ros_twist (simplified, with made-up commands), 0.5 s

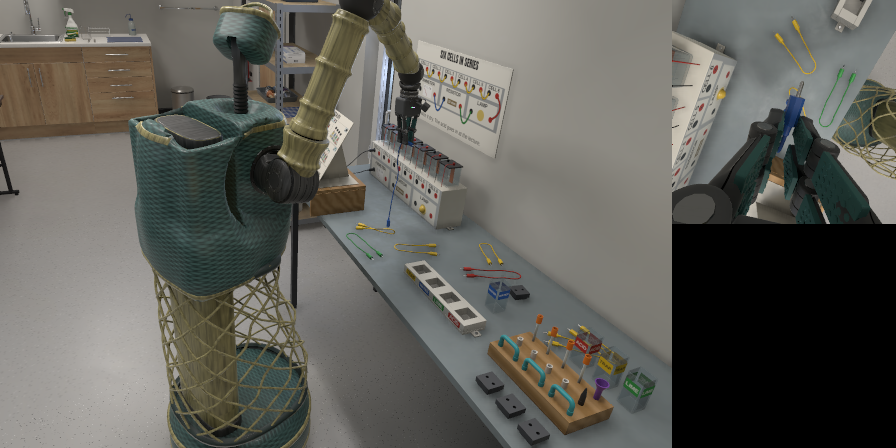R 625 -178 386, -1 -5 -100, -98 19 0, 12. Base. Camera -785 -1295 957, 62 63 -46, 73 -68 5

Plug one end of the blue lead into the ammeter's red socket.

twist: {linear: {x: -0.001, y: 0.000, z: 0.135}, angular: {x: 0.02, y: -0.01, z: 0.00}}
gripper: {position: 0.000}
cmd_vel: {linear: {x: 0.000, y: 0.000}, angular: {z: 0.000}}
